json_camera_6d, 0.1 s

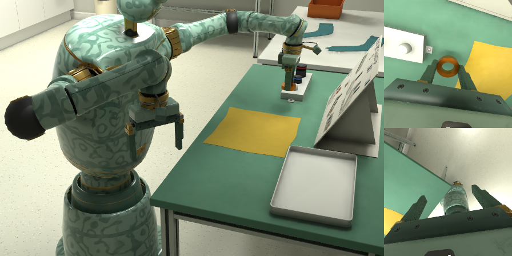R -87 52 1215, 2 90 45, -89 22 -41, 110. L 350 -157 1804, -1 90 43, -34 41 -85, 50. Base. Camera 756, 0 -90 -44
{"right": {"position": [-0.087, 0.052, 1.215], "rotation": [0.462, 0.389, -0.797, -0.887, 0.218, -0.407], "gripper": 0.110}, "left": {"position": [0.350, -0.157, 1.804], "rotation": [0.939, 0.154, -0.307, -0.343, 0.406, -0.847], "gripper": 0.050}, "base": [0.000, 0.000, 0.000]}

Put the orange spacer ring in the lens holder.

{"right": {"position": [-0.087, 0.053, 1.214], "rotation": [0.462, 0.388, -0.797, -0.887, 0.218, -0.407], "gripper": 0.110}, "left": {"position": [0.370, -0.183, 1.849], "rotation": [0.939, 0.145, -0.311, -0.343, 0.410, -0.845], "gripper": 0.040}, "base": [0.000, 0.000, 0.000]}
